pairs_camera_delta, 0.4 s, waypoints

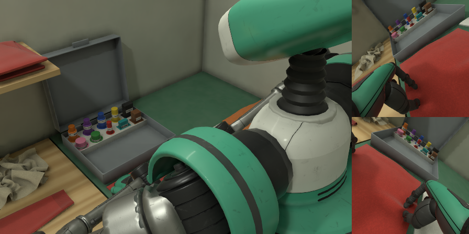R 39 175 1114, -8 85 52, -66 -44 61, 16, tips 15 27 123, 22 44 123, 6 72 124, -10 40 65, -21 39 58. L -117 246 1008, 5 78 62, 66 44 -61, 33, tips 15 -15 124, 24 -48 125, 6 -77 125, -10 -41 66, -21 -39 59. Base. Camera 789, 0 -83 -56

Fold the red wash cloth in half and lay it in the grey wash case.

R: position x=+0 y=+1 z=+2 rotation rx=+0.2 ry=+0.1 rz=+0.1 grip=-16 thumb thumb_x=+3 thumb_y=+31 thumb_z=-11 index index_x=-4 index_y=-13 index_z=-6 middle middle_x=+0 middle_y=-17 middle_z=-4 ring ring_x=+0 ring_y=+0 ring_z=-4 little little_x=+1 little_y=+0 little_z=-4 | L: position x=+0 y=+3 z=+1 rotation rx=-0.1 ry=+0.0 rz=+0.0 grip=-33 thumb thumb_x=+4 thumb_y=-41 thumb_z=-12 index index_x=-6 index_y=+17 index_z=-8 middle middle_x=-1 middle_y=+21 middle_z=-5 ring ring_x=+0 ring_y=+0 ring_z=-4 little little_x=+1 little_y=-1 little_z=-4 | base forward=+0 left=+0 turn_left=+0.0
